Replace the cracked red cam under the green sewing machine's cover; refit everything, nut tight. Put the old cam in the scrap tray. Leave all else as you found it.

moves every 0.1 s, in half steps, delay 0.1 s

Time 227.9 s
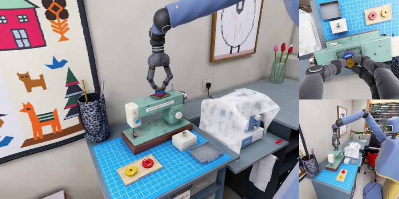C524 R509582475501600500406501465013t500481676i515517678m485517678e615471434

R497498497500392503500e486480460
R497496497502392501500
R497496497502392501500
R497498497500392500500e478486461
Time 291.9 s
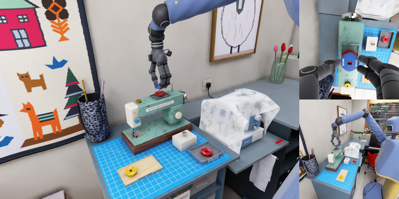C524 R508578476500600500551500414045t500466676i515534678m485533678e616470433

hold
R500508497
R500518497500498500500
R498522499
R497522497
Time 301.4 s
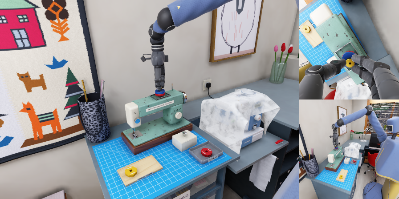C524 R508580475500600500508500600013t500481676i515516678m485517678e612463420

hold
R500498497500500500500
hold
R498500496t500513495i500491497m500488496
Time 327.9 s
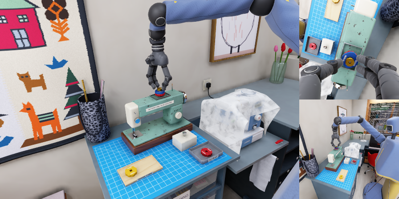C524 R508579475500600500430500572035t500472676i515529678m485531678e618489454

R523480472500458500500t500474500i500525500m500524500e524444455
R541488453500442500500t500473500i500527500m500527500e543446463
R556490438500426500500t500476500i500525500m500524500e563454477
R567496428500414500500i500516500e572468491
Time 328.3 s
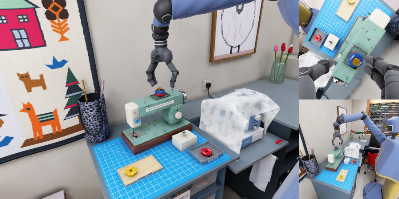C524 R514575469500600500412500547088t500444677i515554678m485555678e624476445

R564512428500412500500e566484505
R555534436498414499500e553492508
R543558447498418499500e535502511
R533578457498428499500e520512519
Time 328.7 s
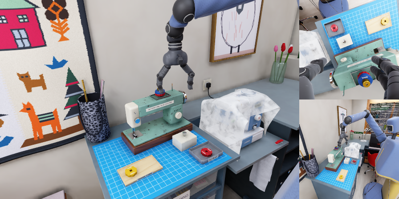C524 R528579454500600501402500482119t500429677i515570678m485570678e639470443

R527592468498456499500e506526533
R518596478e494538545
R513602485499498502500e486548548
R507600488e482550544
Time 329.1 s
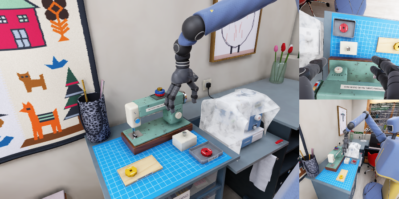C524 R534599447500600501414501449119t500428677i515570678m485571678e640475449

R505594491500500500500
R502584494
R501566496
R501544496e485526519
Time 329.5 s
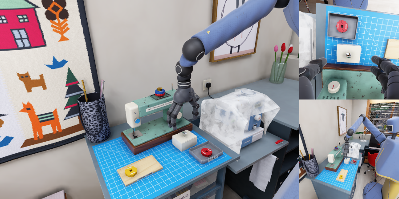C524 R535620446500600500414500449119t500428677i515570678m485571678e635485458

R500520497e492510506
hold
hold
hold
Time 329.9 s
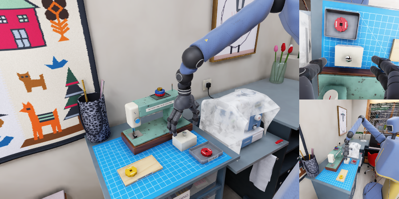C524 R535626446500600500414500449119t500428677i515570678m485571678e633488460

hold
hold
R500512497
R500528497
R500538497
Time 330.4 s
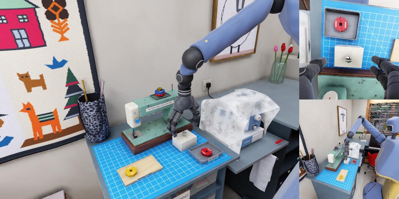C524 R535629446500600500414500449119t500428677i515570678m485571678e633489460

R500540497
R500538497e484524513
R501536498e484520510
R500530497
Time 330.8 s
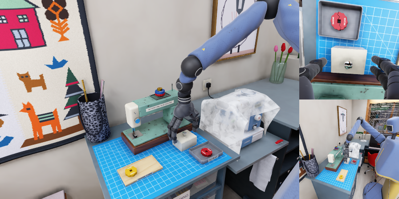C524 R535638446500600500414500449119t500428677i515570678m485571678e629494463

R500524497
R500512497
R498502499
hold
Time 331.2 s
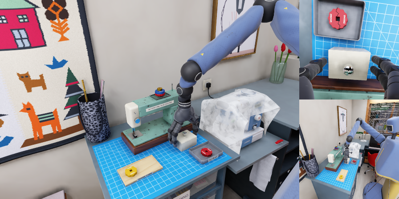C524 R536642446500600500414500449119t500428677i515570678m485571678e628497465

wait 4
R500498500
hold
hold
hold
Rt500507500i500496500m500495500
hold
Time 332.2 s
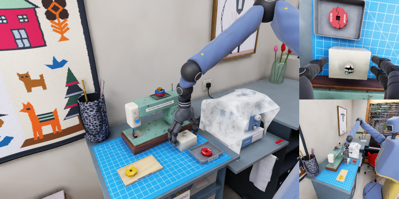C524 R536642446500600500414500449119t500428677i515570678m485571678e628497465

Ri500496500m500495500
Rt500502500i500496500m500495500
Ri500496500m500495500
Ri500495500m500495500
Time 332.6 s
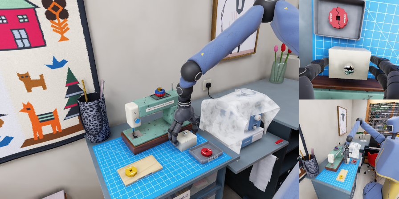C524 R536642446500600500414500449108t500435677i515566678m485565678e628497465

Rt500502500i500495500m500495500
Rt500503500i500495500m500495500
Rt500504500i500495500m500495500
Rt500504500i500495500m500495500
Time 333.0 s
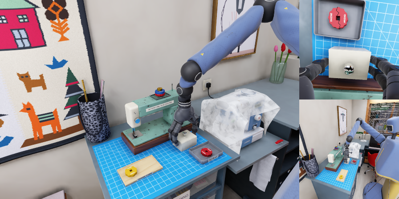C524 R536642446500600500414500449101t500436677i515560678m485559678e628497465

Rt500499500i500495500m500499500
Rt500502500i500498500m500498500
Rt500509500i500495500m500493500
Rt500516500i500491500m500488500
R500490497t500516500i500489500m500488500
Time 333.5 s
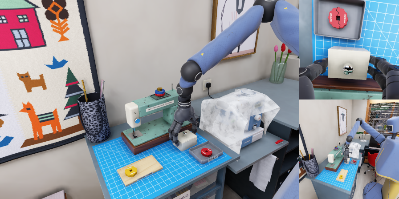C524 R536642446500600500414500449096t500438677i515557678m485557678e628497465

R500478497t500517499i500486499m500486499
R500462497
R498450496
R498450496e513474485
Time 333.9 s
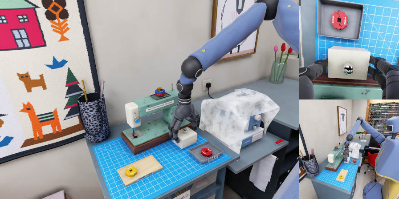C524 R536637446500600500414500449094t500439676i515556678m485556678e630495464

R500460497e510478485
R498474499
hold
R500496497
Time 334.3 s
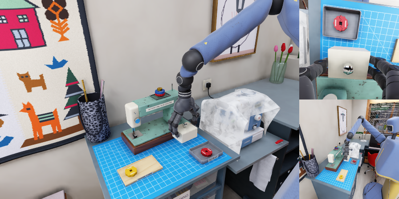C524 R535630446500600500414500449094t500439676i515556678m485556678e632490461

hold
hold
hold
R498480499
R498460499
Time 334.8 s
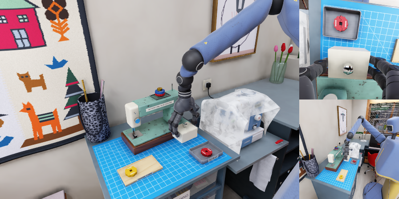C524 R536629446500600500414500449094t500439676i515556678m485556678e632490461

R498436496
R498416496e524460471
R498404499e525452463
R497398500e525456463
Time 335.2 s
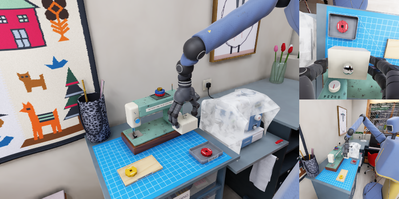C524 R536614446500600500414500449094t500439676i515556678m485556678e637483457

R494398501e522460464
R492398504e517460460
R488398508e510460459
R485400511e503464458
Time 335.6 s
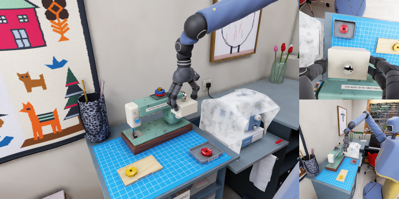C524 R534592447500600500414500449094t500439676i515556678m485556678e643473448

R479402519e491466457
R470410527e479472457
R458424538e462480461
R448444548e444490467
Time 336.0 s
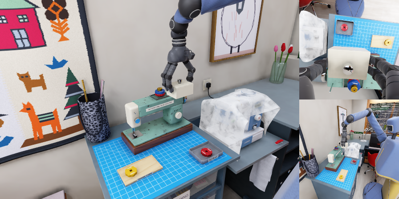C524 R529571453500600500414500449094t500439676i515556678m485556678e642465438

R439468559e430502479
R434490565e422516491
R437502565e420524497
R443508557e428528500
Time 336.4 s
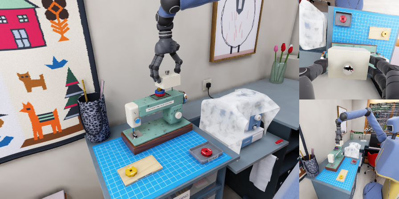C524 R516566467500600499414500449094t500439676i515556678m485556678e627465432

R460514540e448526507
R478516521e470520509
R492508506
R498500499
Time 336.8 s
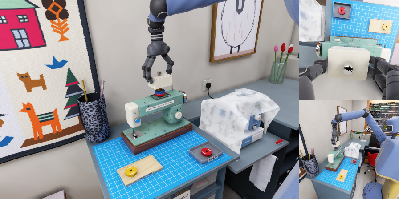C524 R508569475501600500414500449094t500439676i515556678m485556678e616470432

hold
hold
hold
hold
R499510502496500502500
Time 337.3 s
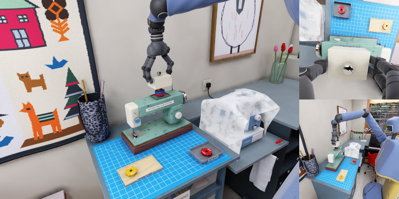C524 R508569475500600500414500449094t500439676i515556678m485556678e616470433

R501522506492500501500
R502528507492500501500
R499526504492500501500
R500526503492500501500
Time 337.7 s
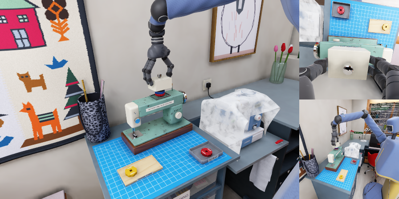C524 R508574477499600495414497449094t500439676i515556678m485556678e616473438

R502526501494500501500
R500522500
R498516499
R498510496
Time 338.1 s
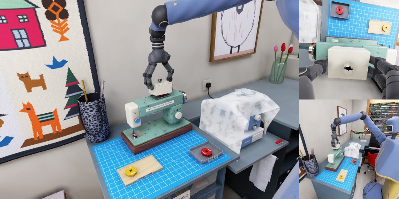C524 R508580478499600491414495449094t500439676i515556678m485556678e617477443

R499506494
R499502492
R498498490
R496496489
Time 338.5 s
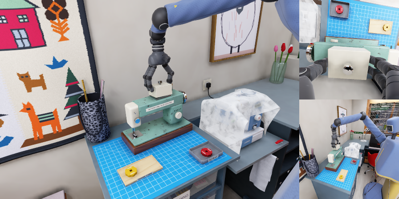C524 R508582477499600491414495449094t500439676i515556678m485556678e617478444

R496496489
R498500490503500500500
R499502492508500499500
R499502492510500498500
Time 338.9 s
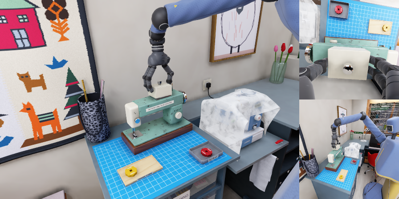C524 R508582476499600492414495449094t500439676i515556678m485556678e617478444

R499502492508500499500e490494490
R499504494508500499500
R500502497
R501500498
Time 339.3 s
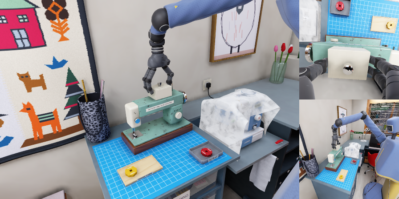C524 R508583475500600499414499449094t500439676i515556678m485556678e616476441

R500500500
hold
R500498497
hold
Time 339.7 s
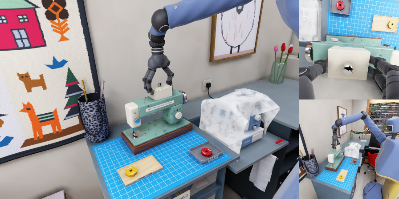C524 R508584475500600499414500449094t500439676i515556678m485556678e616476441

hold
Rt500509500i500494500m500493500
Rt500499500i500499500m500499500
Rt500498500i500501500m500501500
Rt500497500i500502500m500502500
Rt500497500i500504500m500504500
Rt500493500i500508500m500509500
Rt500493500i500511500m500511500
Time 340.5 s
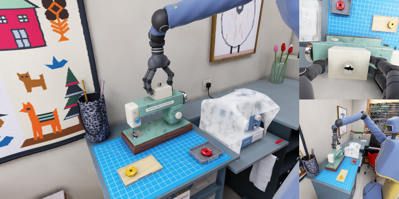C524 R508584475500600499414500449102t500435676i515560678m485559678e616476441

Ri500508500
Rt500498500m500504500
hold
hold
hold
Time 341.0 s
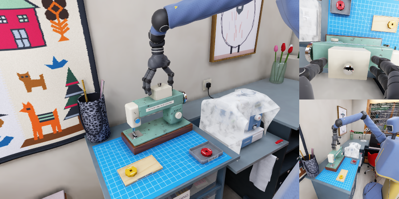C524 R508584475500600499414500449117t500429676i515569678m485569678e616476441

R500488497t500494500i500507500m500507500
R500470497
R498448496
R498424496m500502500
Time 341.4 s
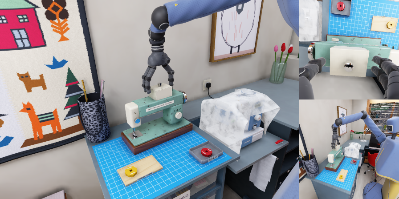C524 R508580475500600499414500449127t500424676i515574678m485575678e617475440

R498410496e488468451
R498408496e483466445
R498422496e482476452
R498442499
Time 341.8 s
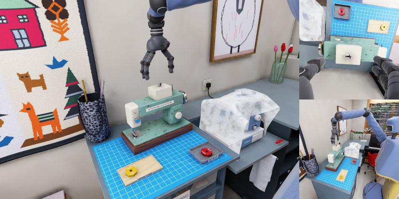C524 R508561475500600499414500449129t500423676i515575678m485576678e616468430

R498466499
R500486497
hold
hold
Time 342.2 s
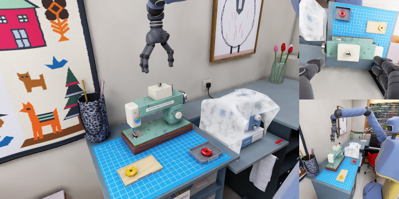C524 R508555475500600499414500449129t500423676i515575678m485576678e614465424

hold
hold
hold
R498498496
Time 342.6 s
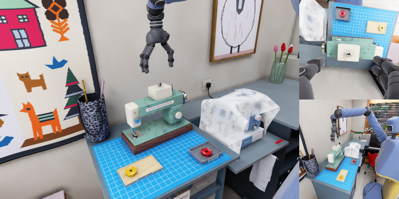C524 R508555475500600499414500449129t500423676i515575678m485576678e614465424

hold
hold
hold
hold
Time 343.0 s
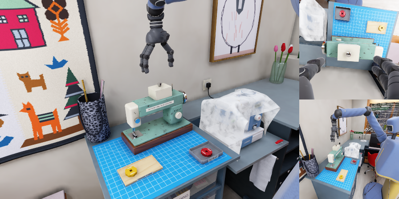C524 R508555475500600499414500449129t500423676i515575678m485576678e614465424

done
